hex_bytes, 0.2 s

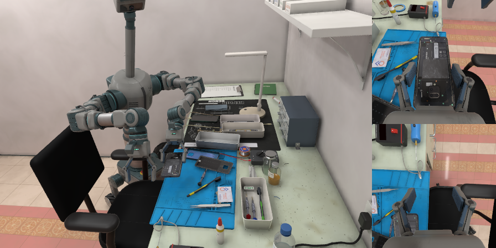R -211 596 744, -2 90 -43, -100 1 7, 79. L -108 639 902, -10 58 -81, -99 1 13, 76. Base. Camera 746, -4 46 88, 100 9 0

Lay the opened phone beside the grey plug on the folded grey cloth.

85C7FB73B8008008002C08B67F87888008008004DD800800800
